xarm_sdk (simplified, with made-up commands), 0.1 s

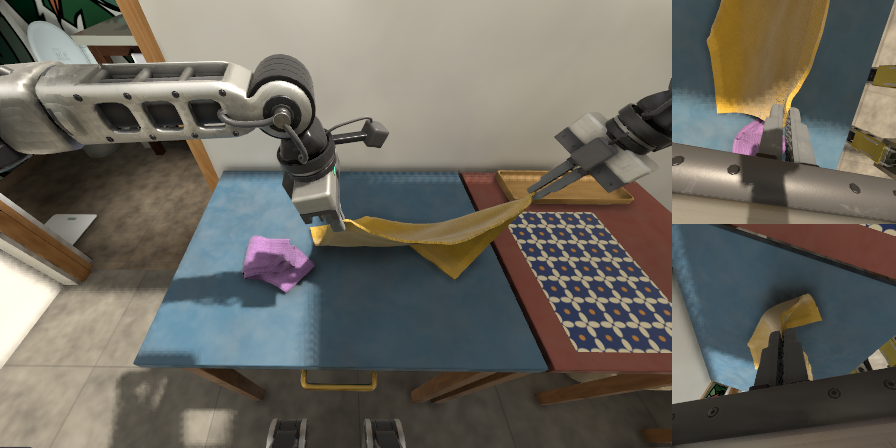R 454 -361 317, 15 33 -93, -87 -41 -28, 3. L 386 -2 311, 5 -26 -96, -100 1 -6, 5. Base. Head 0 50. Camera 117 0 625, 64 0 -77, 0 -100 0
right.set_servo_cartesian([454.1, -360.7, 317.1, -163.2, 13.0, -60.6])
right.set_gripper_position(26)
left.set_servo_cartesian([386.4, -2.2, 311.2, -176.6, -15.2, -91.3])
left.set_gripper_position(42)
base.move(0.0, 0.0, 0.0)
head.move(0.1, 49.9)

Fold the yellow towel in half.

right.set_servo_cartesian([414.3, -365.2, 350.9, -166.1, 17.6, -70.0])
right.set_gripper_position(4)
left.set_servo_cartesian([371.1, 4.6, 346.1, -177.0, -18.8, -91.1])
left.set_gripper_position(55)
base.move(-0.1, 0.0, 0.0)
head.move(0.0, 49.9)
